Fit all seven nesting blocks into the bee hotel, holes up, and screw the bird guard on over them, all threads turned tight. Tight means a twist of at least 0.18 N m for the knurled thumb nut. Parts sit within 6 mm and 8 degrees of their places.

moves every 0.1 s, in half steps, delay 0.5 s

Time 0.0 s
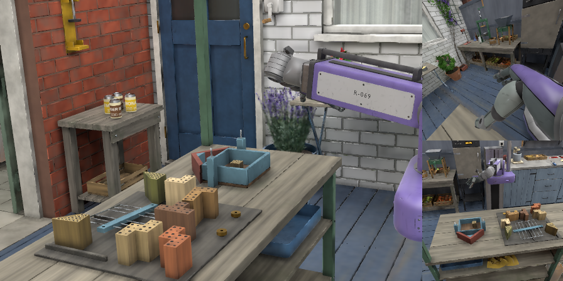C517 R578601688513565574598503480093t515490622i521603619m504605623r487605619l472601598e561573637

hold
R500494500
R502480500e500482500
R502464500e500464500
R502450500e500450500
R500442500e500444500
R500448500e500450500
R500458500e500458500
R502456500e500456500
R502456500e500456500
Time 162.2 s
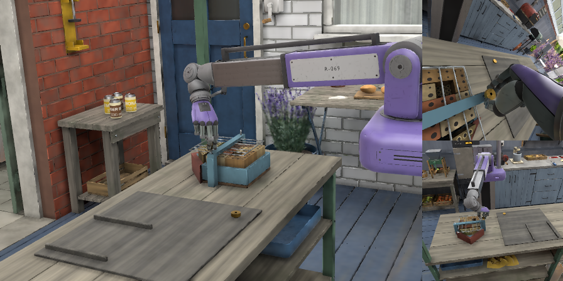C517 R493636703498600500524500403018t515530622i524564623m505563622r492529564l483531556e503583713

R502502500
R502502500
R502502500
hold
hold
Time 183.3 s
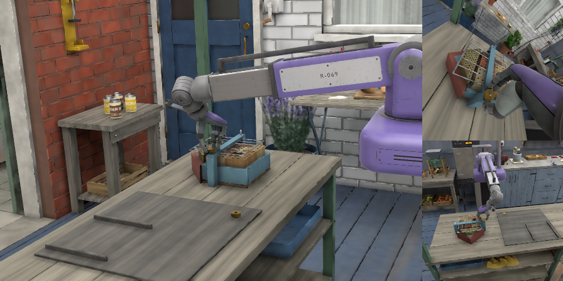C517 R493638703501600499551500586033t515524622i524571623m506571622r492530570l483531563e505584667

R504498500500392504500l500501502
R502498500500396504500r500500502l500501502
R502498502500396504500l500501502
R502498502498396502500r500500502l500500504
R502498502498390502500
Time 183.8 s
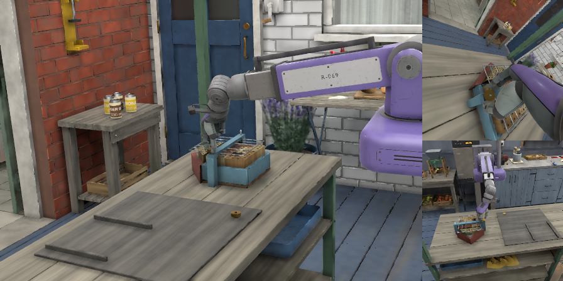C517 R493638702502600500456501590033t515523622i523571623m506572623r492532575l482532566e530583667

R500498502498384502500l500500501
R500498502496382502500l500500501
R500498500496384502500
R500498500496382502500
R500498500496384500500
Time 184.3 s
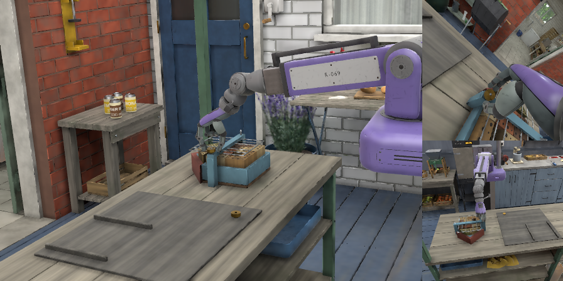C517 R494638702502600501402501521033t515523622i523571623m506572623r491532578l482532570e540583684

R500498502496382500500
R502498500498384498500
R502498500498384498500
R502498500498392498500
R500502502498408498500
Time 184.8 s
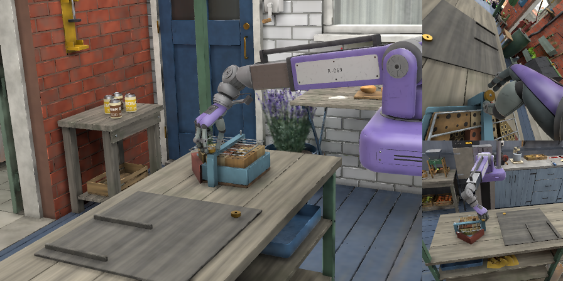C517 R493638702499600502430501428033t515523622i523571623m506572623r491532579l482532571e528584706

R500504500498434498500
R500502498498466498500
R502498500500488498500
R502498500500498498500
hold
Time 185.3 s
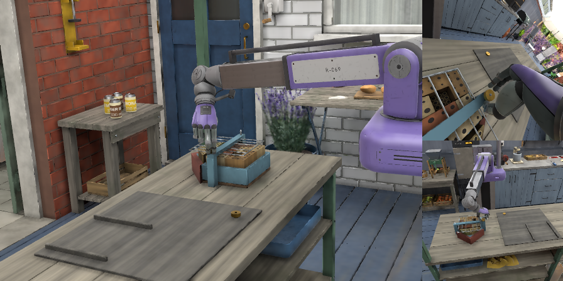C517 R494639702498600500516501401033t515523622i523571623m506572623r491532579l482532571e505585713

R502498500
hold
Rt500501500m500498500
Rt500504500i500497500m500495500
Rt500504500m500495500
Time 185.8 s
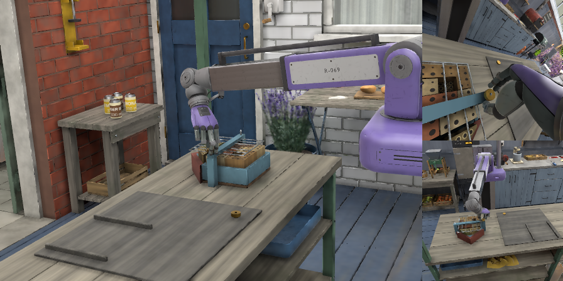C517 R493639702500600500531500405033t515523622i523571623m506572623r491532579l482532571e501586712

Rt500504500m500495500
Rt500504500i500497500m500495500
Rm500495500
Rt500499500i500497500m500495500
Ri500497500m500500499
Ri500497500m500500499
Ri500497500
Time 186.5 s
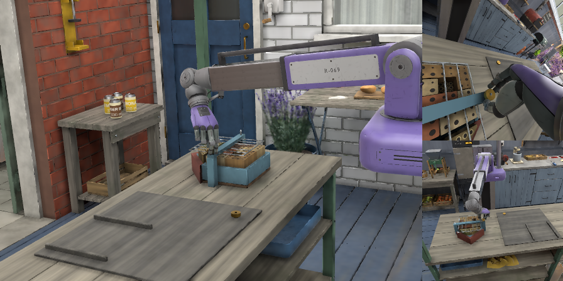C517 R493639702500600500531500405024t515528622i523568623m506566623r491532579l482532571e501586712

Rt500503500i500500499m500498500r500499499
Rt501508498i500498499m500496499r500499497l501500498
R502498500500502500500t501507499r500499496l502499496
R502498500500512500500t501507498r500499496
R502498500500528500500t501507498i499497500m500495498r500499496l502499496
R502498500500554502500t501508498i499496500r500499496l501499496
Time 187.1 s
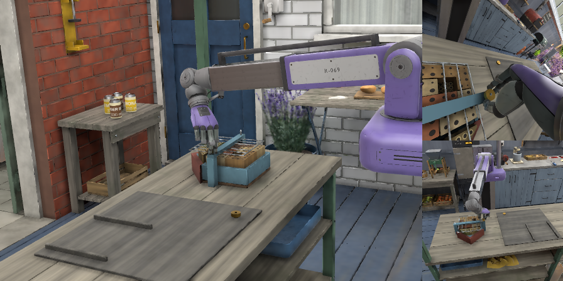C517 R494639702500600500531500405022t515527622i524564623m506564623r491532579l482532571e501586712

R502498498500576502500t501509497i499495499m500494498r500499496l501499496
R502498498500600502500t501510497i499494499m500493498r500499496l501500496
R502498500500614500500t501512497r500499496l501500497
R504498500500622500500t502513496m499493497r500499496l501500497
R502500498500624502500r500499496l500500498
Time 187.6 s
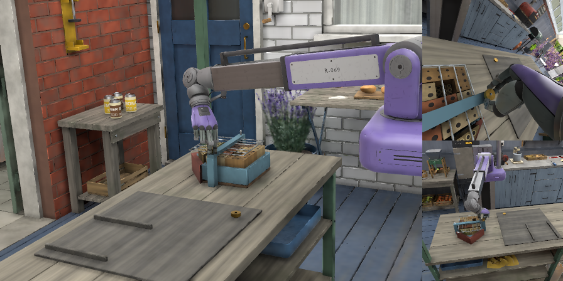C517 R493639702500600500513500401019t515529622i524564623m506563623r491530574l483531564e505585713

R502500498502624502500i499494498r500500496
R502498498502628502500r500500496l500501499
R504498500502628502500
R504498498502624502500
R502498498502616502500r500500497l501500500
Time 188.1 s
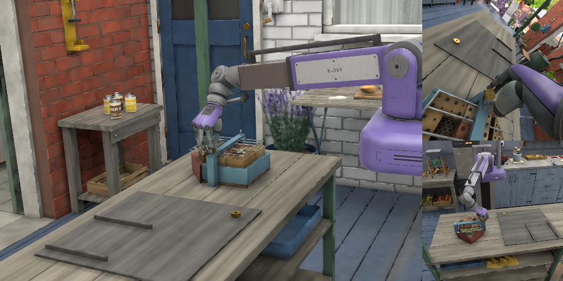C517 R493639702500600500427500432018t515529622i523563623m506562623r492529568l484530559e529585707

R502498498502608500500
R502498498502606500500
R500498498504604500500
R500498498504606500500
R500498498502612500500
